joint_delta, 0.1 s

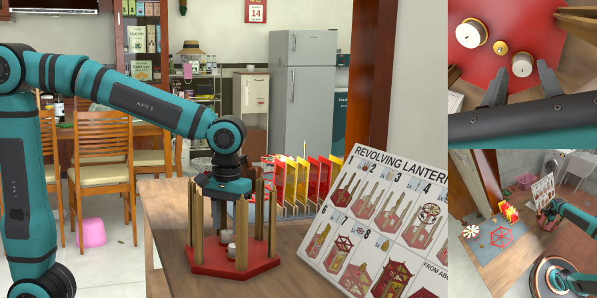R joints 29 -8 118 1 70 -70, 495 -240 65, 0 1 -100, -65 76 1, 44. Camera 124 -1265 491, 33 92 -21, 94 -33 1

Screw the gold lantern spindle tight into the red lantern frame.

R500486435500579501500
